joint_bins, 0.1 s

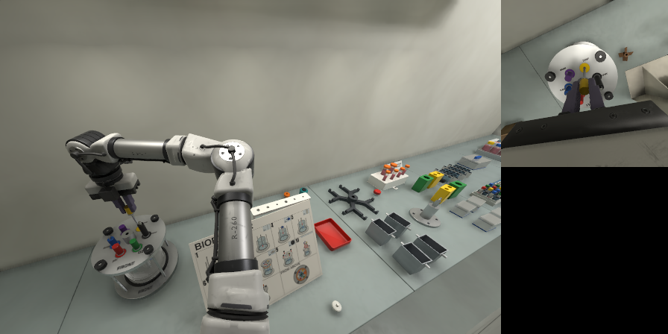R joints 24 110 -89 90 -71 91 73, 739 213 287, 1 0 -100, -12 -99 0, 16. Torso joints 689. Base. Camera 253 -30 699, 78 -28 -56, -34 -94 0

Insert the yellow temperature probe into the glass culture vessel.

128 124 123 131 124 123 130 0 128 128 128 128
